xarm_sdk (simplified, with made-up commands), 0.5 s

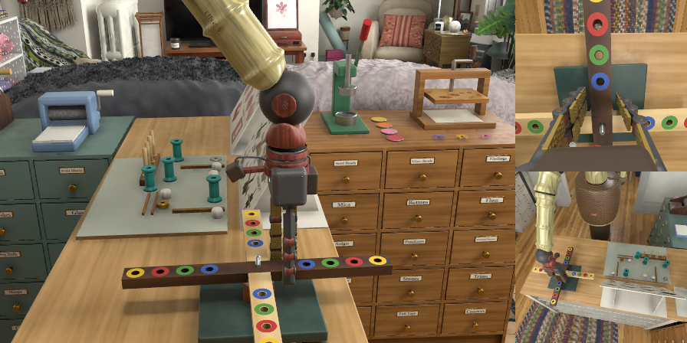R 730 -132 87, 0 0 -100, 4 -100 0, 52. Base. Camera 659 -956 574, 3 93 -37, 100 -4 -1
arm.set_servo_cartesian([730.1, -131.9, 86.5, 179.9, 0.0, 2.2])
arm.set_gripper_position(337)
base.move(0.0, 0.0, 0.0)

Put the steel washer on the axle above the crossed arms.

arm.set_servo_cartesian([726.4, -116.0, 141.0, 179.9, 0.0, 2.2])
base.move(-0.1, 0.1, 0.0)
